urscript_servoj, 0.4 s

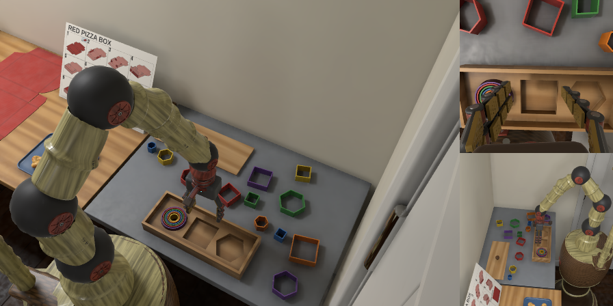R joints 24 -5 41 118 2 27 -21, 365 -143 94, 0 2 -100, -10 -100 -2, 83. Torso joints 266. Base. Camera -272 -452 1253, 59 21 -78, 34 -94 0
servoj([0.4204, -0.0936, 0.7235, 2.0553, 0.0433, 0.4632, -0.3638])
rq_move(94)
set_torso([0.266])
set_base([0.000, 0.000, 0.0000])

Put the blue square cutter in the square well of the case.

servoj([0.6010, 0.0300, 0.6900, 1.9014, 0.0117, 0.5273, -0.4515])
rq_move(177)
set_base([0.000, 0.000, -0.0001])
